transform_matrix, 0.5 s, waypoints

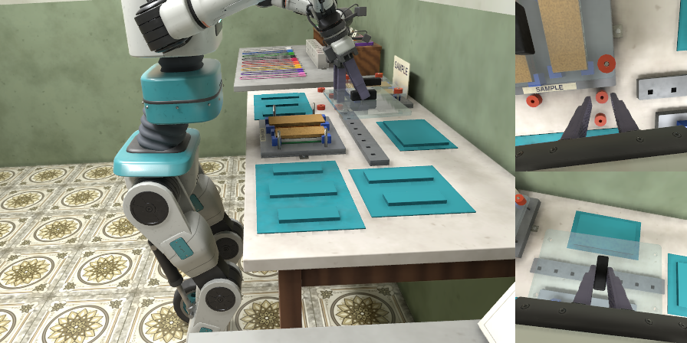R 523 4 125, 44 2 -90, 4 -100 -1, 23. L 509 297 36, 0 0 -100, 6 -100 0, 41. Base. Camera 247 -1225 437, -2 92 -40, 100 0 -5
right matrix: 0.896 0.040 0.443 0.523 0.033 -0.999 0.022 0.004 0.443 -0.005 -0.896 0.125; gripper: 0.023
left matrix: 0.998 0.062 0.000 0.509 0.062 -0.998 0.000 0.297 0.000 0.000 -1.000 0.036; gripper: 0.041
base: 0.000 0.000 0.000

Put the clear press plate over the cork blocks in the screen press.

right matrix: 0.901 0.016 0.433 0.354 0.016 -1.000 0.004 0.018 0.433 0.003 -0.902 0.117; gripper: 0.015
left matrix: 0.998 0.061 0.000 0.509 0.061 -0.998 0.001 0.297 0.000 -0.001 -1.000 0.036
